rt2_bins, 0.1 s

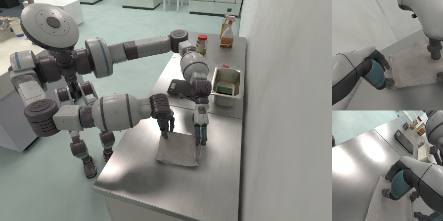R 675 342 25, 19 2 -98, -73 67 -13, 36, tips 21 30 153, 30 86 154, 6 86 154. L 793 450 31, 28 -14 -95, -85 42 -32, 36, tips 22 -30 153, 30 -86 154, 6 -87 154. Camera 1319 -7 805, -67 36 -66, 47 88 0

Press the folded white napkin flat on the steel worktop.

0 128 128 128 128 128 128 175 128 128 128 128 128 128 128 128 128 129 129 128 128 128 128 177 128 128 128 128 128 128 128 128 128
